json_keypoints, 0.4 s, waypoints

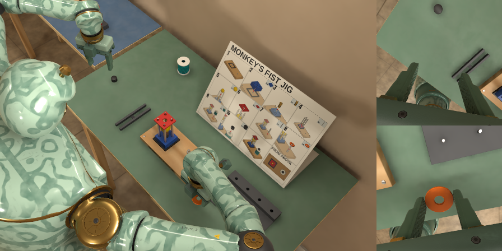R 349 -248 76, 0 -1 -100, -1 -100 1, 42. L 399 292 199, 0 0 -100, 48 -88 0, 62. Base. Camera -4 -572 1158, 39 41 -83, 73 -68 1
{"right": {"points": [349.0, -247.2, 196.4, 349.1, -216.8, 76.2, 348.5, -278.9, 76.6]}, "left": {"points": [399.2, 291.2, 318.8, 419.2, 255.5, 198.7, 379.7, 327.7, 198.8]}, "base": [0.0, 0.0, 0.000]}

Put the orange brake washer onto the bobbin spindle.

{"right": {"points": [429.1, -117.9, 245.8, 429.3, -92.2, 125.8, 428.9, -144.3, 125.9]}, "left": {"points": [399.2, 291.6, 318.6, 419.5, 255.6, 198.6, 379.6, 328.3, 198.7]}}
